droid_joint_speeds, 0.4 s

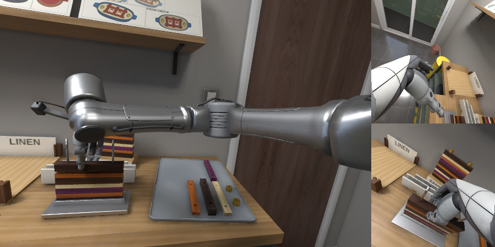R joints 74 35 -68 100 44 -99 112, 719 -61 141, 6 12 -99, 83 -56 -1, 19, tips 16 32 134, 25 68 135, 7 68 135, -11 68 131. L joints 93 82 -60 125 -108 88 -22, 575 229 370, 64 -49 -59, -36 -87 33, 104, tips 9 10 133, 25 -112 135, 7 -113 135, -11 -113 131. Torso joints 716. Base. Camera 195 89 386, 66 -72 -21, -72 -69 9

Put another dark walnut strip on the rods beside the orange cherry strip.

[-0.02, -0.01, -0.01, -0.01, -0.02, 0.02, 0.00, 0.77, 0.004, -0.033, 0.008, 0.003, 0.021, 0.005, 0.000, 0.010, 0.003, 0.000, 0.011, 0.003, 0.00, 0.00, 0.00, 0.00, 0.00, 0.00, 0.00, 0.00, 0.000, 0.000, 0.000, 0.000, 0.000, 0.000, 0.000, 0.000, 0.000, 0.000, 0.000, 0.000, 0.000, 0.000, 0.000, 0.000]
